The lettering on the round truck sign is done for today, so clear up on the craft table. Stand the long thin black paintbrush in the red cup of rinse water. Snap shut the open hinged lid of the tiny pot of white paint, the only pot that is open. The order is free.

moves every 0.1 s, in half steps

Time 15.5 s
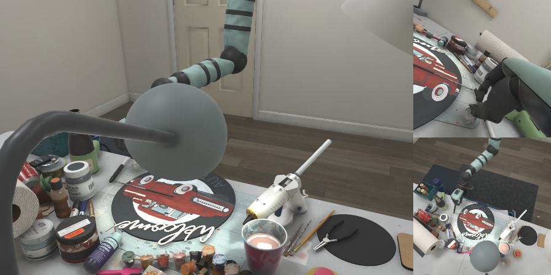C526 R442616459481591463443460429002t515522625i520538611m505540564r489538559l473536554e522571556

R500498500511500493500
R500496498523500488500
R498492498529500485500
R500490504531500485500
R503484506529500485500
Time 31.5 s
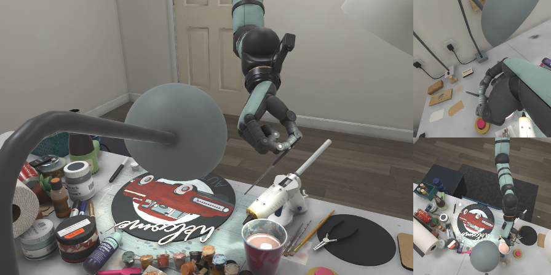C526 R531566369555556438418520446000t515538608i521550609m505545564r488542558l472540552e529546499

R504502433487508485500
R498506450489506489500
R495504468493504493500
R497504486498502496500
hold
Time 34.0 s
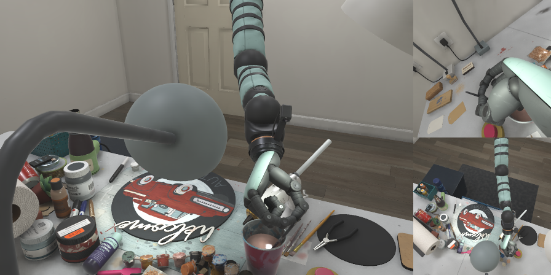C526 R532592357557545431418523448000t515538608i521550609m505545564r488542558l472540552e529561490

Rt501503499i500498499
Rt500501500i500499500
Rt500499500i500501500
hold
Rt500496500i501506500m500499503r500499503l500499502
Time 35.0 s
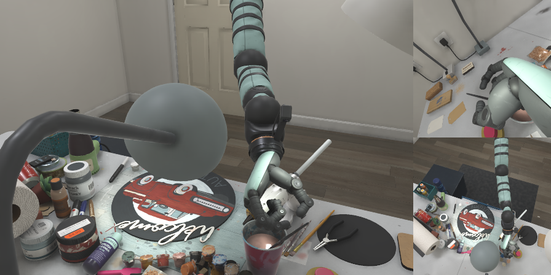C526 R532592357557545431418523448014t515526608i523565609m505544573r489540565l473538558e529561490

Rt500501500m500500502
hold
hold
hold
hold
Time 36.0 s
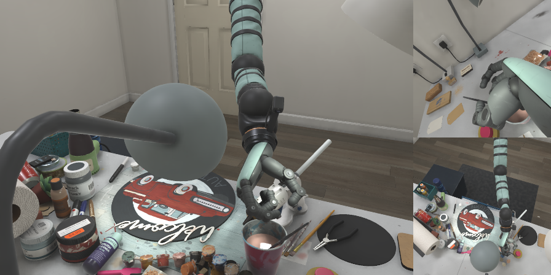C526 R528588361556545431418523448014t515526608i523566610m505544574r489540566l473538559e527566495

R460466548
R455466554
R454466552
R466474541
R480482526
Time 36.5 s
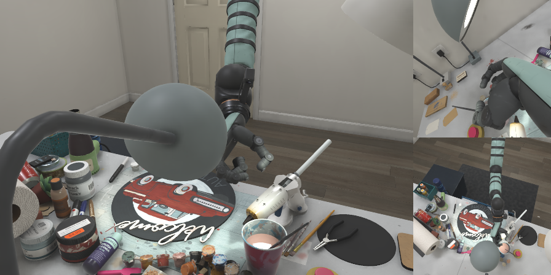C526 R517579375556545431418523448014t515526608i523566610m505544574r489540566l473538559e521575504

R491492511
R496498502
hold
hold
hold
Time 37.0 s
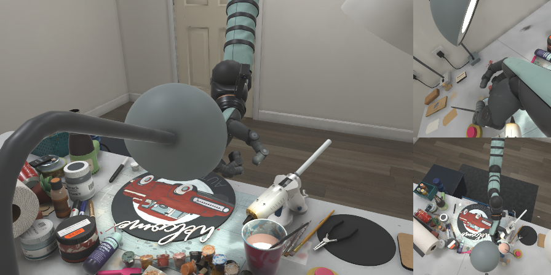C526 R516578376557545431418523448014t515526608i523566610m505544574r489540566l473538559e520576505

hold
hold
hold
hold
hold
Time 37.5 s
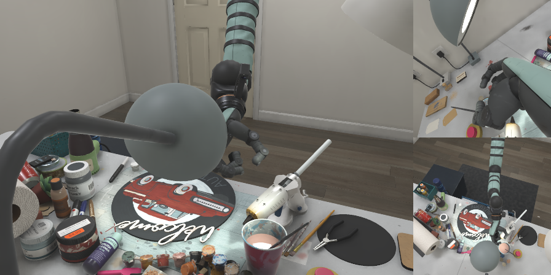C526 R516578376557545431418523448014t515526608i523566610m505544574r489540566l473538559e520576505

hold
hold
hold
hold
hold
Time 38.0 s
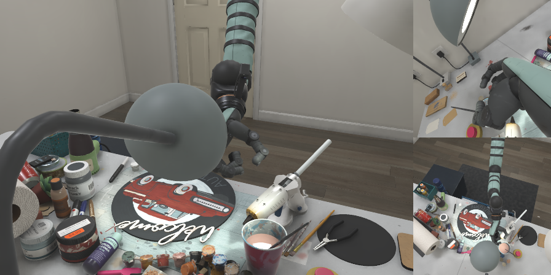C526 R516578376557545431418523448014t515526608i523566610m505544574r489540566l473538559e520576505

hold
hold
hold
hold
hold
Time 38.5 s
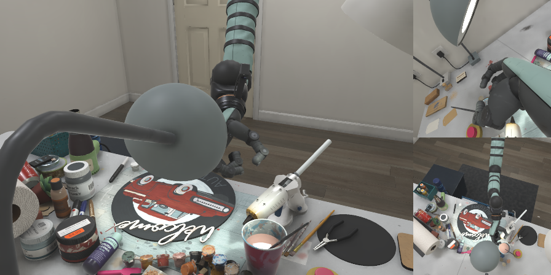C526 R516578376557545431418523448014t515526608i523566610m505544574r489540566l473538559e520576505

done
